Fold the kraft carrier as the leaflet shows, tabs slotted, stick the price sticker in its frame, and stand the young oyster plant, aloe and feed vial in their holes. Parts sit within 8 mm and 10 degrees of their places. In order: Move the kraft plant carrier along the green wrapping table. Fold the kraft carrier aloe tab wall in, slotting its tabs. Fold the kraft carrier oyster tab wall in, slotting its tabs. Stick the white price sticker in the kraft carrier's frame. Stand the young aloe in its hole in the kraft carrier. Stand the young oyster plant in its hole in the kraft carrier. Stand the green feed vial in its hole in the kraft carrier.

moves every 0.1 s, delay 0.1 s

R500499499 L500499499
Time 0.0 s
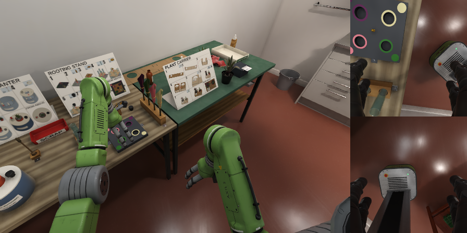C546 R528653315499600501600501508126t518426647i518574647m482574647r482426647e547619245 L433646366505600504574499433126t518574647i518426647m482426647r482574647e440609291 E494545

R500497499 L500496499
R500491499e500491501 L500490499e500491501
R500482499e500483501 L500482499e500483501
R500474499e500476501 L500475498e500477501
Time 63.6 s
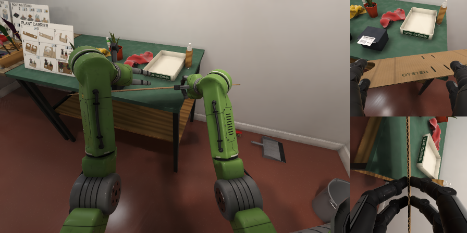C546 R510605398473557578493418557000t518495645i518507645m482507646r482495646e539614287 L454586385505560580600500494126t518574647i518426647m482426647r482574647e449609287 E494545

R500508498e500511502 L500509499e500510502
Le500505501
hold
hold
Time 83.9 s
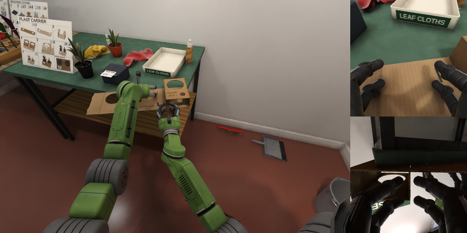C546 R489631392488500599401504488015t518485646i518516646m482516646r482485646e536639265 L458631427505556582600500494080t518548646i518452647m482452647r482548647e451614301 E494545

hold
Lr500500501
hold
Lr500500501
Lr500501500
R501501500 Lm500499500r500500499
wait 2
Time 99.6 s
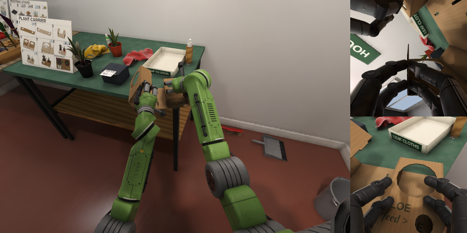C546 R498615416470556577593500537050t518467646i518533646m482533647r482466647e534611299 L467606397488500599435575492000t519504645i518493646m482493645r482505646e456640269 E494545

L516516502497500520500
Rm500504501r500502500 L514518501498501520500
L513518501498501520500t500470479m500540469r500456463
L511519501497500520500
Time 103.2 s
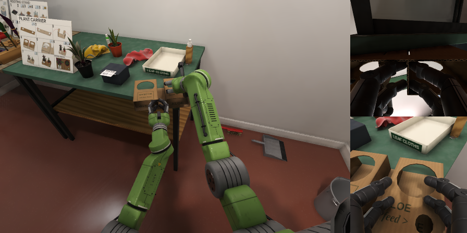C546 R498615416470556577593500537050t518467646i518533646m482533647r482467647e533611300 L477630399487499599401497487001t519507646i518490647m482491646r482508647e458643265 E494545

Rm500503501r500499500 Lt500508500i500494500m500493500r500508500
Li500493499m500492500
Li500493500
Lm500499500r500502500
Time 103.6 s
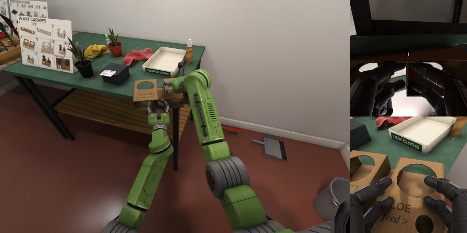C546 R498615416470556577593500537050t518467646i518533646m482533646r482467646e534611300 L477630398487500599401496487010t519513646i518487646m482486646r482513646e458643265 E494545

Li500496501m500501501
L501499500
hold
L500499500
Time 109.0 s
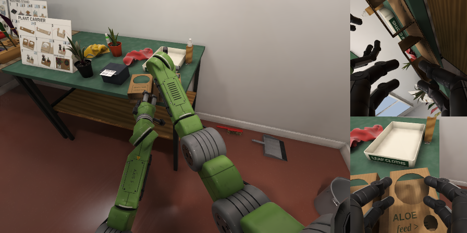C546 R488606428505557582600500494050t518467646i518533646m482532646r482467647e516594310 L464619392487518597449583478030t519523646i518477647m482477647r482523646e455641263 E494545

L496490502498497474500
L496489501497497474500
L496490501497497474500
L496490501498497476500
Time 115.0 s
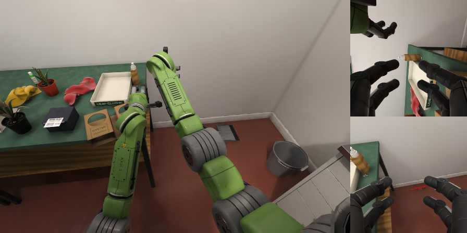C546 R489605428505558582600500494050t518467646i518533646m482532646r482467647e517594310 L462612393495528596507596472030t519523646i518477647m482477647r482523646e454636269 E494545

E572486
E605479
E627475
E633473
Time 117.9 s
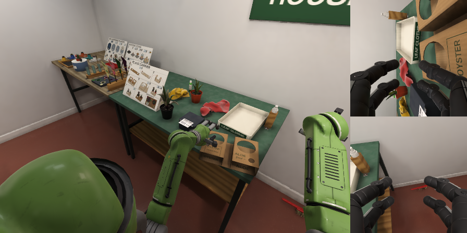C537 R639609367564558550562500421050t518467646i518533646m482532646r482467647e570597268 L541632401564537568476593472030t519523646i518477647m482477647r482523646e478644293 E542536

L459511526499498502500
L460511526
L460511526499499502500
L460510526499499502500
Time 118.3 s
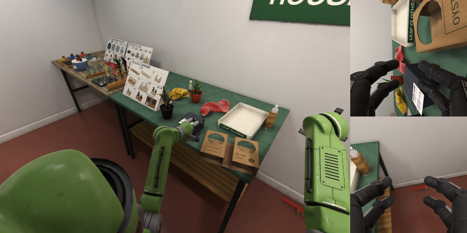C537 R639609367564558550562500421050t518467646i518533646m482532646r482467647e570597268 L524637412562539568475592470030t519523646i518477647m482477647r482523646e474643298 E542536

L460510526499499502500
L461510524500499502500
L467509520500499502500
L475506515
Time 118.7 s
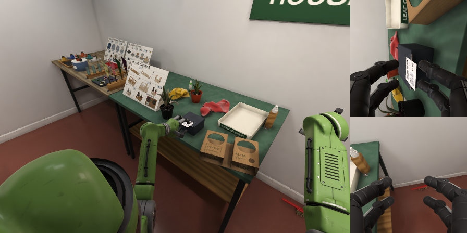C537 R640609367564558550562500421050t518467646i518533646m482532646r482467647e570597268 L508642423561541568473591469030t519523646i518477647m482477647r482523646e470640306 E542536

L486502508
L495499502
hold
hold
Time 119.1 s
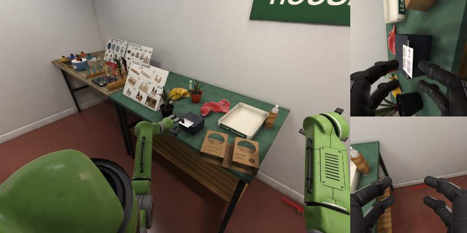C537 R640609367564558550562500421050t518467646i518533646m482532646r482467647e570597267 L503643427560542568472591469030t519523646i518477647m482477647r482523646e468639310 E542536

hold
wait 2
L501498498
hold
hold
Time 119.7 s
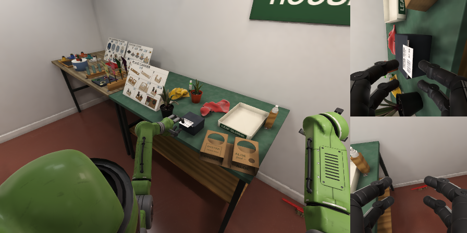C537 R640609367564558550562500421050t518467646i518533646m482532646r482467647e570597268 L503643426560542568472591469030t519523646i518477647m482477647r482523646e468639310 E542536

hold
L503505502t500496500i500504500m500504499r500496500
L507511506499500501500t500492498i500512496m500513496r500488496
L509513508t500499500i500502500m500502500r500499500
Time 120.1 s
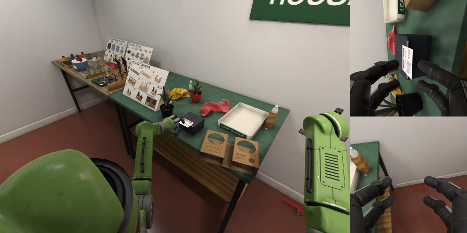C537 R640609367564558550562500421050t518467646i518533646m482532646r482467647e570597268 L504645427560542568472591469026t519521646i518478646m482479646r482521646e468639310 E542536

L509510509t500497500i500506499m500505499r500494499
L509508508t500487495i500518493m500518493r500482493
L509503508t500499500i500503500m500503500r500497500
L509500507t500504501i500494502m500494502r500506502
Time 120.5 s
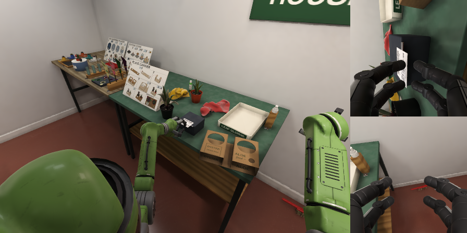C537 R640609367564558550562500421050t518467646i518533646m482532646r482467647e570597267 L508649431560543568472590468003t519511643i518492642m482492643r482508642e469638313 E542536

L507499507t500509504
L504499504t500504502
Lr500503501
hold
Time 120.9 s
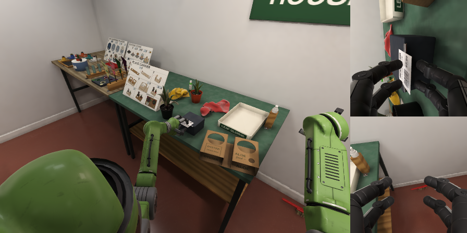C537 R640609367564558550562500421050t518467646i518533646m482532646r482467647e570597267 L510649434560543568471590468021t519519647i518482646m482482646r482518646e470637316 E542536

L500498498
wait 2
Lt500494500i500504500m500504500r500495500
hold
Lt500494500
Lt500494500i500504500m500504500r500495500
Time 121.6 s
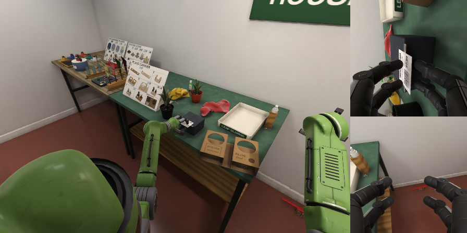C537 R640609367564558550562500421050t518467646i518533646m482532646r482467647e570597267 L510649434560543568472590468015t519515647i518484646m482484646r482516647e471637316 E542536

Lt500495500i500504500m500504500r500495500
Lt500495500i500504500m500504500r500495500
Lt500495500i500504500m500504500r500495500
Lt500495500i500504500m500504500r500495500
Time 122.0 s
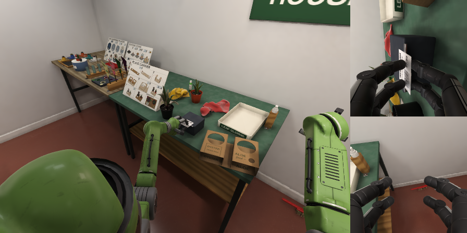C537 R640609367564558550562500421050t518467646i518533646m482532646r482467647e570597267 L510649434560543568472590468004t519509647i518488646m482488646r482510647e471637316 E542536

R495502499500498500500 L501495499i500504500m500504500r500495500
R485507502500493500500 L501488500t500499500i500499500m500504500
R474514504500488500500 L503480502501500499500i500499500m500505500
R465519506501484500500 L506475505t500486493i500518491m500517492r500482491
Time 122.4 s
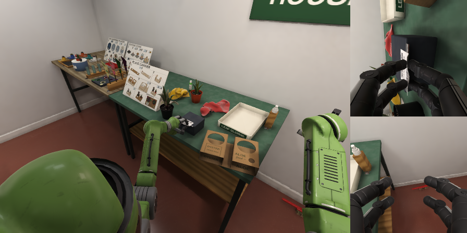C537 R637610367562558553565500424050t518467646i518533646m482532646r482467647e569599266 L510648434560543568472590468000t519505647i518490647m482491647r482506647e471636316 E542536

R460522508501482500500 L511470505t500473483i500537477m500533478r500463474
R458523509500481500500 L515471503499499501500t500467475i500545464m500542463r500455461
R459523509500480500500 L519477491497497502500t500469477i500543466m500541465r500457463
R459523509500480501500 L523487473495494503500
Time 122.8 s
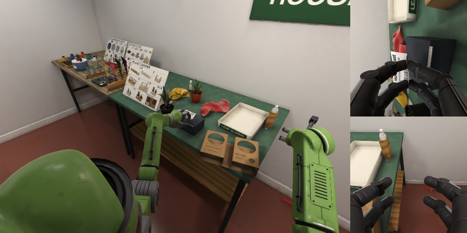C537 R621619371548557566581499441050t518467646i518533646m482533646r482467647e565608261 L515637437560542568472591468000t519502646i518492646m482495645r482505646e473632320 E542536

R458523509500480501500 L525497457494492504500m500540467e515513472
R458523508501481500500 L525499451493492505500e515513470
R459523509501481500500 L525500451493492505500e514510472
R459523509500480500500 L525500452492492504500e513506474
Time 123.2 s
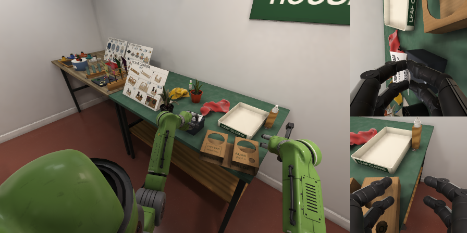C537 R603628376528557577594500466050t518467646i518533646m482533646r482467647e561614258 L524634423550551570471586458000t519502645i518492645m482495645r482505646e478635311 E542536

R463521509500482501500 L525501452492492504500e513504477
R470518507500485501500 L525501452492492505500
R480512504500490501500 L525501451492492505500
R490504501 L525501451492492505500
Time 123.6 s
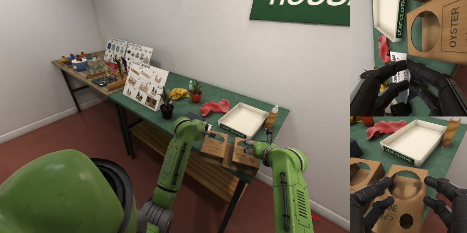C537 R588638380509558581599500489050t518467646i518533646m482533646r482467647e560618257 L533635404539561569472579446000t519502645i518492645m482495645r482505646e483638300 E542536

L523501456493492504500
L519500464494494504500
L512501475496496503500
L506500488
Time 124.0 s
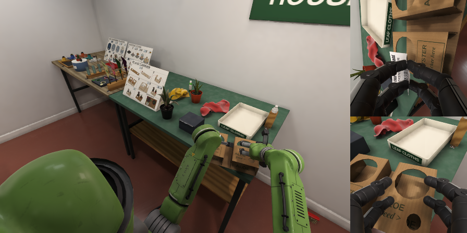C536 R585639381505558582600500493050t518467646i518533646m482533646r482467647e559618258 L542636387528569567474572436000t519502645i518492645m482495645r482505646e487637294 E542536

hold
hold
hold
R500507500 L500503500493501502500
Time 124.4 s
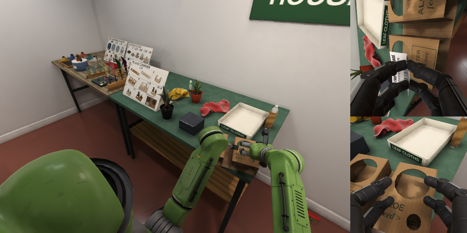C537 R585639381505558582600500493050t518467646i518533646m482533646r482467647e559618257 L544636384526570566474571435000t519502645i518492645m482495645r482505646e488636293 E542536

R500515502501500499500 L501506502486502505500
R500517502 L501507503483502506500
R500513501 L501507503483502506500
R499511500 L500507503483502506500
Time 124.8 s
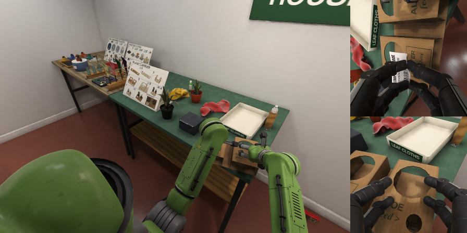C536 R585644382506557582600500493050t518467646i518533646m482533646r482467647e559620258 L544638385523581554469559425000t519502645i518492645m482495645r482505646e491631299 E542536

R499509499 L500507503483503506500
R500505498 L500507503484503506500i500543465m500540468
Rm500500501r500499500 L500507503485502506500
R500505498 L501504502490501504500
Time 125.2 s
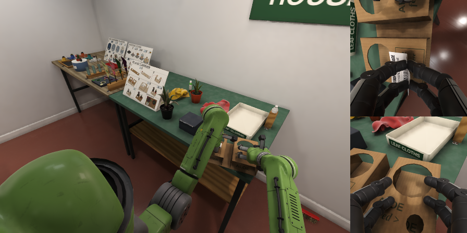C536 R585646383506556582600500493050t518467646i518533646m482533646r482468647e559621258 L544642386517593533462537415000t519502645i518492645m482495645r482505646e496622309 E542536

hold
R500505498499499500500m500501500
hold
Rr500499500
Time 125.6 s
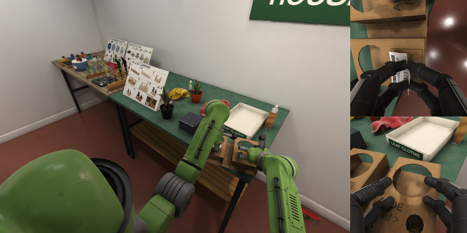C536 R585646383506556582600500493050t518467646i518533646m482532646r482467647e559621257 L544644386514596524460528412000t519502645i518492645m482495645r482505646e497617313 E542536

L500500499
Rm500502501 L500504500
L500509500
L500510500
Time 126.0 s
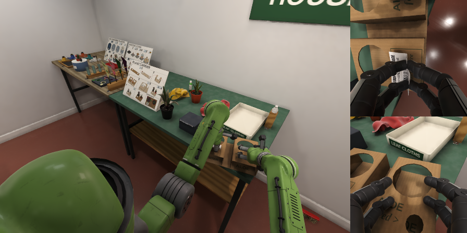C536 R585646383505556582600500494050t518467646i518533646m482532646r482467646e559621258 L544644386514596524460528413000t519502645i518492645m482495645r482505646e497618313 E542536

L500508500
L500506499
L500505499
Rm500503501 L500503499
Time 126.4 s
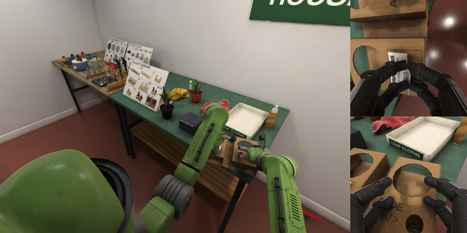C536 R585646383505556582600500494050t518467646i518533646m482532646r482467646e559621258 L544648387514596524460528413000t519502645i518492645m482495645r482505646e497620312 E542536

hold
R500505498
Rm500503501 L500501499
Lt499476485i500535476m500532478r500465475
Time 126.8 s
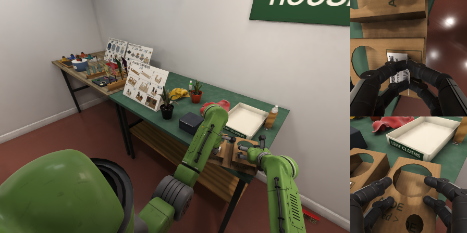C536 R585646383505556582600500494050t518467646i518533646m482532646r482467646e559621258 L544649387514596524460528413000t519502645i518492645m482495645r482505646e497620312 E542536

Lt500492496i500514494m500512494r500487494
L500500499t500501500i500500501m500500501r500500501
R500507498m500504501 Lt500501500i500499500m500499500r500501500
R500509498 L500500500t500501499i500498499m500499499r500501499
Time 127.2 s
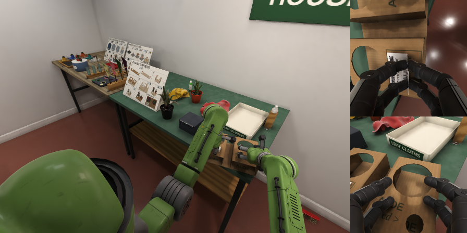C536 R585646383505556582600500494050t518467646i518533646m482532647r482467646e559621258 L544648387514596525461528413000t519503646i518492646m482494646r482506647e497620312 E542536

L500500500t500501499i500498499m500499499r500501499
L500498499t500507500i500495500m500495500r500506500
L499490497t500510501i500492501m500491501r500508500
L498482496t500508501i500494501m500493501
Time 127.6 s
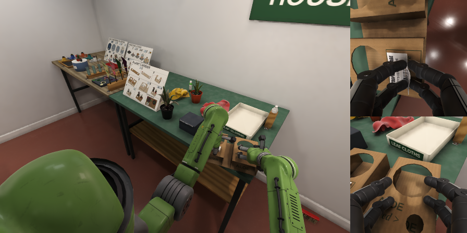C536 R585646383505556583600499494050t518467646i518533646m482533647r482467646e559621258 L544648387514596524460528413002t519506646i518489646m482492645r482508646e497620313 E542536

Rm500504501r500498501 L501480501501499500500i500498501m500497501r500503500
Re501500501 L505485509502498500500i500502500e507494510
L509491519503497500500
Rm500504501 L511498524504497500500
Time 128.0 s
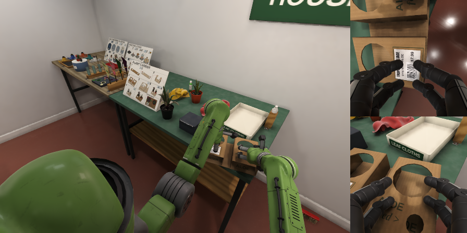C536 R585646383505556583600499494050t518467646i518533646m482533647r482468646e560620258 L544641388514596526462529412014t519514647i518484647m482485647r482515647e498617314 E542536

L510504522504497500500
L508509516503498500500
L505512509
Rm500505501 L502514503
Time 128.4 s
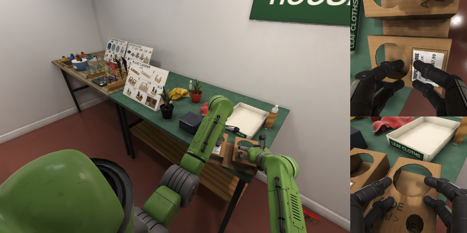C536 R585646383505556583600500494050t518467646i518533646m482533647r482467647e559620258 L548642396512595530465533412013t519514647i518485646m482486647r482514647e502615319 E542536

L500515499
Rr500497501 L499513497
L498508493501500500500
L497504489
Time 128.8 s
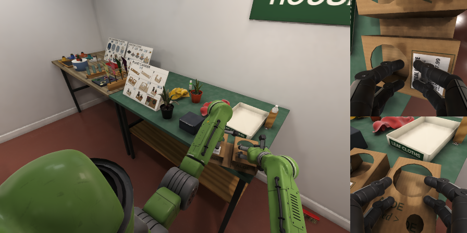C536 R585646383505556583600500494050t518467646i518533646m482533647r482467647e559620258 L548648397513594531465533412012t519514646i518485646m482486647r482514646e501618318 E542536

L496503487
L495502487t500504502r500503501
L495502486t500505502
L495501486r500504501
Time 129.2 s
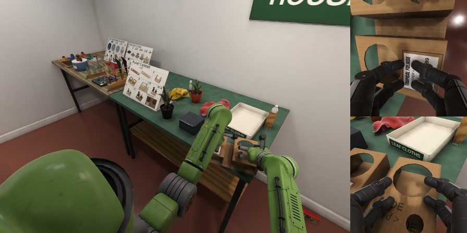C536 R585646383505556583600500494050t518467646i518533646m482533647r482467647e559620258 L547648393513594532465534413010t519511645i518485646m482486647r482512646e499621315 E542536

L496500487t500506502
L496497488r500504501
Rr500496500 L497491490t499506502r500503501
L498486493r500500501
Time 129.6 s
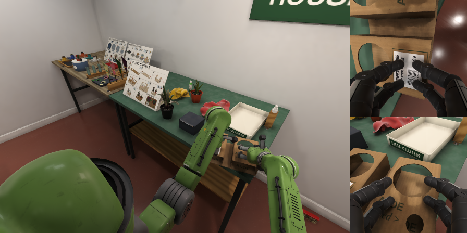C536 R585646383505556583600500494050t518467646i518533646m482533647r482467647e560620258 L545647388513594532465534413013t519514647i518485646m482486647r482515647e497622311 E542536

L500488497t500499500r500498500
Rm500506500 Lt500497499
hold
Rm500506501 L500500499t500498499
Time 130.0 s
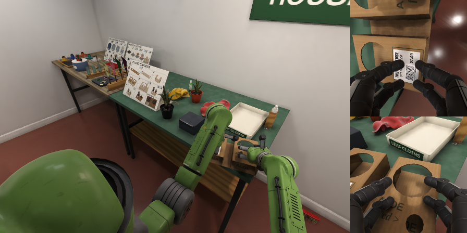C536 R585646383505556583600499494050t518467646i518533646m482532646r482467646e559620258 L544643386513594532465534413015t518516647i518485646m482486647r482515647e497621310 E542536

R500507498t500497500i500504500m500509501r500493501 L500498498
R500497496t500491500i500509500m500516500r500485500 L499490496
R499485493t500486500i500514500m500524499r500477500 L498480494
R493473488500502500500t500483500i500517500m500529497r500474498 L498468493
